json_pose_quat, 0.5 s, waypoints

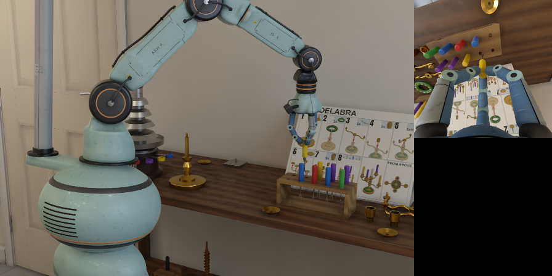R 389 -422 208, 5 0 -100, 68 73 4, 10, tips 0 -14 145, 11 6 145, -11 7 145. Base. Camera -1218 -1047 626, 83 50 -24, 52 -85 0
{"arm": {"position": [0.389, -0.422, 0.208], "rotation": [0.023, 0.365, 0.930, 0.011], "gripper": 0.010, "thumb": [0.000, -0.014, 0.145], "index": [0.011, 0.006, 0.145], "middle": [-0.011, 0.007, 0.145]}, "base": [0.000, 0.000, 0.000]}

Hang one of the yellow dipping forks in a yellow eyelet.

{"arm": {"position": [0.353, -0.327, 0.274], "rotation": [0.022, 0.362, 0.932, 0.012], "gripper": 0.000, "thumb": [0.000, -0.002, 0.139], "index": [-0.005, -0.003, 0.135], "middle": [0.004, -0.001, 0.136]}}
